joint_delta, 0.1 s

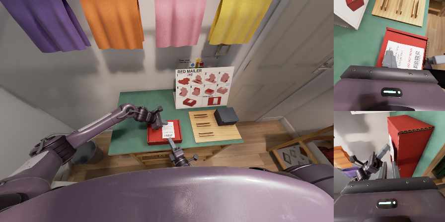R joints -30 25 -47 102 34 18 101, 344 -43 940, 93 33 -13, -14 0 -99, 13. L joints 41 31 -68 87 -47 -10 38, 466 -29 931, 11 -64 -76, -99 -16 0, 0. Torso joints 888. Base. Head -5 56. Camera 123 -5 1587, 56 -5 -83, -9 -100 0

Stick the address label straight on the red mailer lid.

R453557498555529513511500 L502509505525487487518501 B500500500
